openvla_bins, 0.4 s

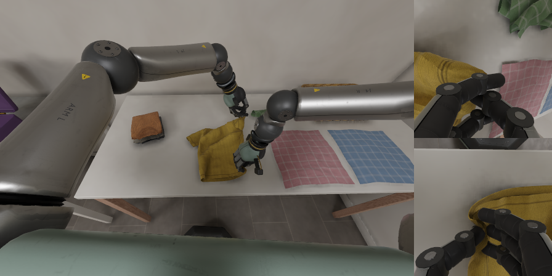R 148 111 599, -12 61 78, -99 0 -15, 0, tips 0 -6 143, 23 4 145, 0 11 147, -23 3 144. L 167 -120 682, 49 50 71, 87 -36 -34, 0, tips 0 -8 141, 23 14 138, 0 -19 152, -23 15 139. Base. Camera 611, 0 -61 -79

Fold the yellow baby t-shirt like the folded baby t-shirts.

149 139 146 129 137 121 0 128 128 128 128 128 128 128 128 128 128 128 128 153 140 147 128 128 128 0 128 128 128 128 128 128 128 128 128 128 128 128 128 128 128
